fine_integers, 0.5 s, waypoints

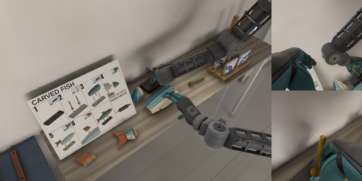R 559 -283 842, 36 -23 -90, -56 -83 -1, 17, tips 14 31 124, 23 63 125, 6 64 125, -10 43 56. L 523 11 982, 36 -61 -71, -34 62 -71, 96, tips 15 12 123, 21 -106 124, 4 -106 125, -13 -107 122. Base. Camera 761 550 1716, -9 -66 -75, -99 12 0
55873,-28298,84218,28225,-8690,6357,1725,1436,3134,12354,2332,6290,12509,585,6428,12490,-1019,4285,5611,52340,1101,98180,-6928,26308,-10817,9600,1509,1203,12307,2108,-10572,12421,399,-10626,12528,-1252,-10688,12155,0,0,0

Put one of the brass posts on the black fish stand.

55858,-28481,84117,30896,3949,6866,3226,1474,2269,12381,2344,6966,12509,580,7030,12487,-1018,4171,6132,52167,1068,98086,-6933,26327,-10828,9600,1504,1199,12308,2111,-10568,12423,396,-10622,12529,-1256,-10687,12156,-4,-3,0
